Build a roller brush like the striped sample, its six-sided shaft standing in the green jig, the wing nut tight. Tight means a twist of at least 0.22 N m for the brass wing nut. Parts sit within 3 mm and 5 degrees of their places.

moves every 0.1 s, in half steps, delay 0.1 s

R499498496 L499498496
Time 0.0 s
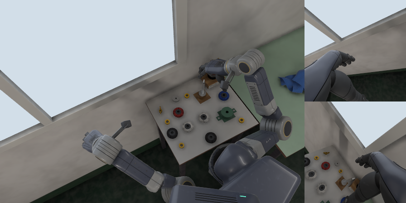C561 R541731389500600500424500564096t515488623i521606624m504606625r487607622l472604602e596739339 L432731324500600500577500436096t515512623i521394624m504394625r487393622l472396602e501731281

hold
L498494498502500502500
L492484503507500503500e488502504
R502498498 L487474506511500506500e480506505
L481466509513500508500e477508505
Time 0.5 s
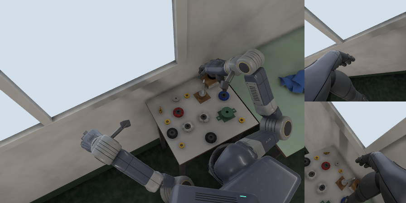C561 R541731389500600500423500564096t515488623i521606624m504606625r487607622l472604602e596739339 L430728326497600504576505436096t515512623i521394624m504394625r487393622l472396602e499732282

L477456511518502512500e469510507
L476446514520504513500e463512507
L476438514523504517500e457510508
L478432515523504519500e451512507
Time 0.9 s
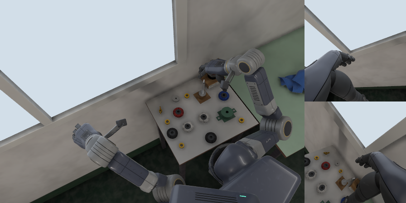C561 R541731389500600500423500564096t515488623i521606624m504606625r487607622l472604602e596739339 L426718329489598516574519436096t515512623i521394624m504394625r487393622l472396602e493733283

L482426515523506521500e442512506
L486424516523510523500e438514503
L492426517524514527500e431518498
L503428518522516527500e426518494
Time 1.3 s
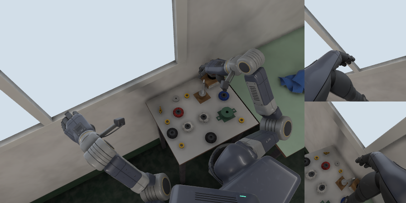C561 R541731389500600500423500564096t515488623i521606624m504606625r487607622l472604602e596739339 L421700335473589537563545437096t515512623i521394624m504394625r487393622l472396602e477736285

L513436520518520528500e424514491
L521448521512522529500e419514485
L525460521510524527500e412514478
L520472511507524521500e405510471
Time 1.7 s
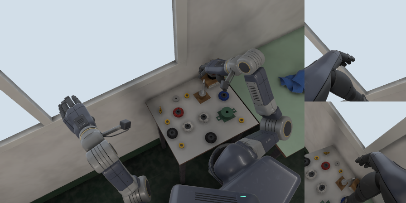C561 R541731389500600500423500564096t515488623i521606624m504606625r487607622l472604602e596739339 L425687341462577551541563434096t515512623i521394624m504394625r487393622l472396602e459739282

L505480493506522515500e400502464
R499498496 L489484477503518508500e397494456
L479488465501514504500e400486450
L476498457498510502500e405486441
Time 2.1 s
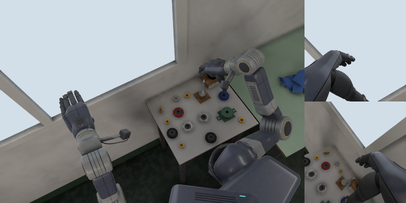C561 R541731389500600500423500564096t515488623i521606624m504606625r487607622l472604602e596739339 L424684339463573557527567431096t515512623i521394624m504394625r487393622l472396602e442739276

L479510454494510501500e409486432
L481522454488510500500e416484425
L481532452484510498500e424484418
L483542450481508495500e433484415
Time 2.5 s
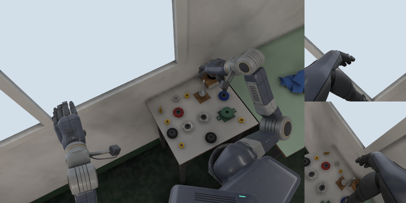C561 R541731389500600500423500564096t515488623i521606624m504606625r487607622l472604602e596739339 L419689328466577553520561424096t515512623i521394624m504394625r487393622l472396602e417735257

L484552446479506493500e441484410
L486558443477504491500e451484410
L486562441474502488500e459484409
L487564437474502486500e469484412
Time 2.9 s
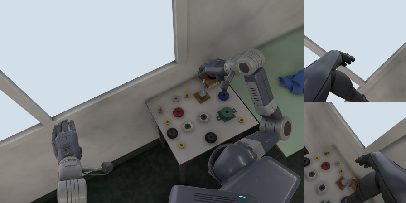C561 R541731389500600500423500564096t515488623i521606624m504606625r487607622l472604602e596739339 L416702316473588539522545414096t515512623i521394624m504394625r487393622l472396602e405731237

L491564435474500486500e478486416
L493562436474498486500e482486418
L495558436475496483500e489484425
L497554438477496481500e494488430
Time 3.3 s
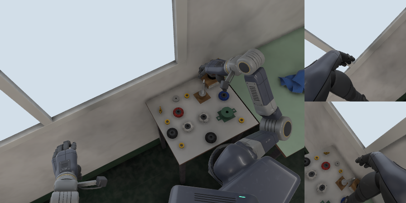C561 R541731389500600500423500564096t515488623i521606624m504606625r487607622l472604602e596739339 L414717302483596521527525407096t515512623i521394624m504394625r487393622l472396602e401728218

L500548441479496483500e499488437
L502542447482496484500e500492443
L503534453486496486500e503492451
L502528459488496488500e504492459
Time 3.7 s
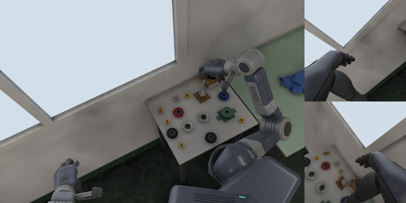C561 R541731389500600500423500564096t515488623i521606624m504606625r487607622l472604602e596739339 L414727290494600507532508406096t515512623i521394624m504394625r487393622l472396602e401727205

L503522467488496490500e504490469
L504516475491498493500e501498480
L504510483495498497500e502496488
hold
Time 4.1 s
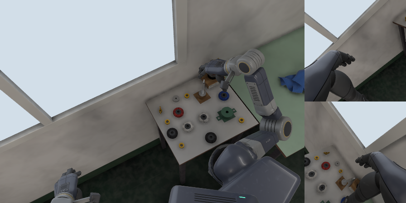C561 R541731389500600500423500564096t515488623i521606624m504606625r487607622l472604602e596739339 L415731284500600500534500406096t515512623i521394624m504394625r487393622l472396602e402725200

hold
hold
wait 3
L501498496
hold
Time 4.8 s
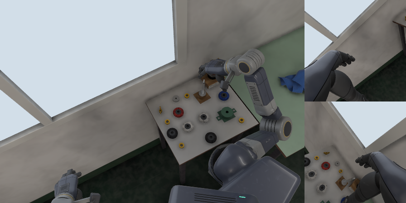C561 R541731389500600500423500564096t515488623i521606624m504606625r487607622l472604602e596739339 L415731284500600500534500406096t515512623i521394624m504394625r487393622l472396602e402725200

hold
hold
B500497495
B498488483
B496476468
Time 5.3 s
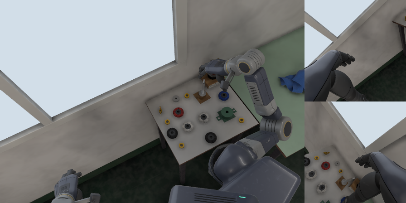C561 R543730389500600500424500565096t515488623i521606624m504606625r487607622l472604602e599739339 L416731285500600500533500406096t515512623i521394624m504394625r487393622l472396602e402725204

B494465454
B493456442
B491451435
B490450432
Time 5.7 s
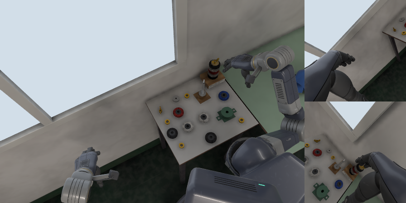C561 R572731394500600500433500574096t515488623i521606624m504606625r487607622l472604602e620739337 L433731308500600500521500402096t515512623i521394624m504394625r487393622l472396602e409725226

B490452434
B492456440
B493463449
B495472461
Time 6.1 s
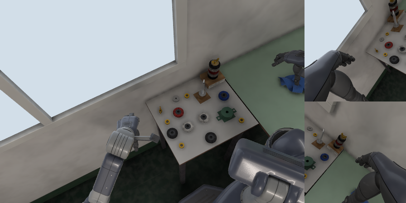C561 R620731394500600500449500586096t515488623i521606624m504606625r487607622l472604602e655739329 L467731338499600500501500400096t515512623i521394624m504394625r487393622l472396602e425725262

B497483477
hold
hold
hold
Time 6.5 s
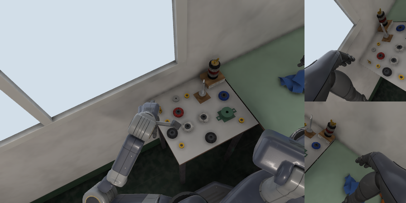C561 R638731392500600500456500590096t515488623i521606624m504606625r487607622l472604602e668739324 L481731347499600500493500400096t515512623i521394624m504394625r487393622l472396602e434726275

hold
hold
hold
hold
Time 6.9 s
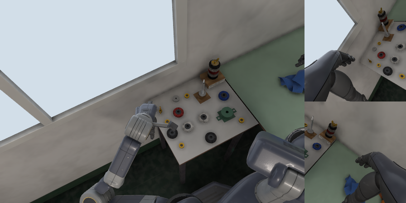C561 R637731392500600500456500590096t515488623i521606624m504606625r487607622l472604602e667739324 L480731347500600500493500400096t515512623i521394624m504394625r487393622l472396602e434725275

hold
hold
hold
hold
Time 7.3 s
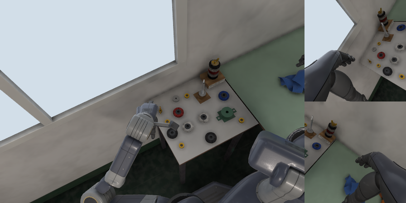C561 R638731392500600500456500590096t515488623i521606624m504606625r487607622l472604602e668739324 L480731347500600500493500400096t515512623i521394624m504394625r487393622l472396602e434725275

Rr500497501
Ri501500500m501500500r500476499l501488505
Ri502500500m502500500r501442481l504457504
Ri502500500r502442455l507438480
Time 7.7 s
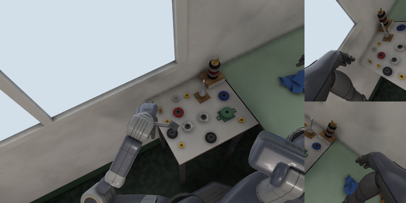C561 R638731392500600500456500590096t515488623i521606624m504606625r487598623l472601604e668739324 L480731347500600500493500400096t515512623i521394624m504394625r487393622l472396602e434725275

Rr502465452l505453456
Rr501491470l502481458
Rl501499480
Rl500501493
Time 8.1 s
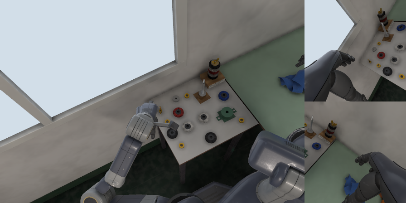C561 R638731392500600500456500590096t515488623i523606624m506606625r489539573l478538567e668739324 L480731347500600500493500400096t515512623i521394624m504394625r487393622l472396602e434725275

R488500500t500505501i500491501m500494500r501501495l501501496
R455504509t500512501i500485501m500488500
R424508519t500512501i501487500m500488500
R406516524t500513500i501489500m500488500
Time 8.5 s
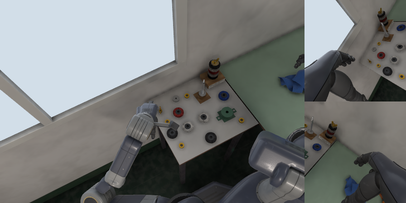C561 R631732393500600500456500590083t515497624i523593625m506597625r490540566l479539559e666739329 L480731347500600500493500400096t515512623i521394624m504394625r487393622l472396602e434725275

R402524522t500512500i500488500m500488500
R404530522t500512500i500488500m500488500e476506544
R406534522t500512500i500488500m501488500e476504542
R406536522t500511500i500489500m501488500
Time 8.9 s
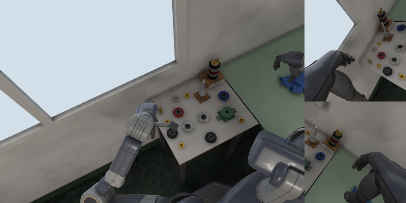C561 R610738400500600499456501590053t515512624i524578625m506582625r491540566l479539559e661740339 L480731347500600500493500400096t515512623i521394624m504394625r487393622l472396602e434725275

R406538522t500510500i500495500m500489500
R408542523t500504500i500497500m500495500
R410544523t500503500m500497500
R410544521t500500499
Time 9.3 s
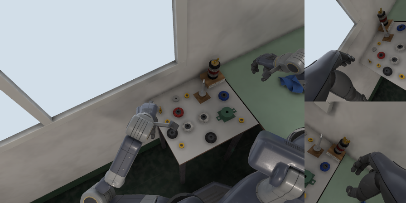C561 R592746405500600499456501590034t515522624i524571625m506571625r491540566l479539559e655742347 L480731347500600500493500400096t515512623i521394624m504394625r487393622l472396602e434725275

R410544521t500505499i500496499m500496499r500500499l500500499e454506543
R410544521t500501500i500499500m500499500r499500500l500500501e451504541
R410542521t500504500i500498500m500498500r499500500l500499500e445506540
R410542521t500500501i500502500m500502500l500500501e441510537
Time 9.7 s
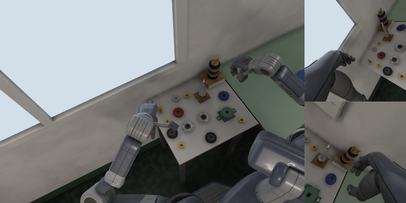C561 R569757411500600499456501590029t515524624i524568625m507568625r490540566l479539559e641744359 L480731347500600500493500400096t515512623i521394624m504394625r487393622l472396602e434725275

R410542523e436506535
R408540523e434502536
R410534521e432498534
R418526520e436494529
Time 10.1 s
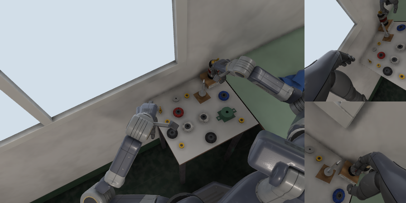C561 R549767417500600499456501590030t515525625i524569625m507570625r490540566l479539560e627744367 L480731347500600500493500400096t515512623i521394624m504394625r487393622l472396602e434725275

R436514515
R467506507
hold
hold
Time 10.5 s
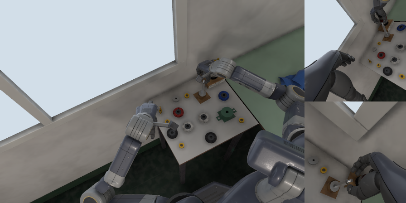C561 R537770420500600499456501590030t515525625i524570625m507570625r490540566l479539560e619743370 L480731347500600500493500400096t515512623i521394624m504394625r487393622l472396602e434725275

hold
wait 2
R502498498
hold
hold
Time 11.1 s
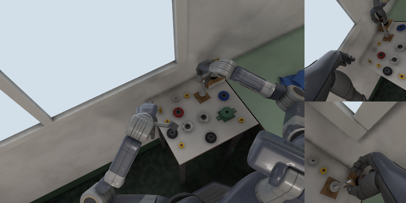C561 R538770420500600500456500590030t515525625i524570625m507570625r490540566l479539560e620743370 L480731347500600500493500400096t515512623i521394624m504394625r487393622l472396602e434725275

R504534497500504500500t500503499m500499500
R504566499500508500500t500506499i500496500m500496500
R502560500t500505500m500496500
R502534498i500496500m500495500
